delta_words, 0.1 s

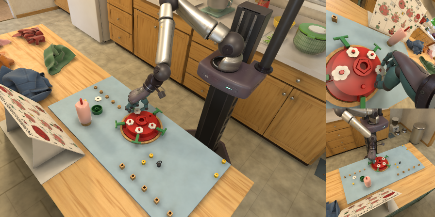R -58 775 742, 0 100 -1, -96 0 -28, 18, tips 17 24 107, 17 68 108, 6 45 63, -10 42 56, -22 42 51. Base. Camera 843, 6 71 71, 100 -9 0

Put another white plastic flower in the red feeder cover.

R down 1 away 1 tipnear 2 ccw 2 close 15t500507497i501491496m500500500r500500500l500500500
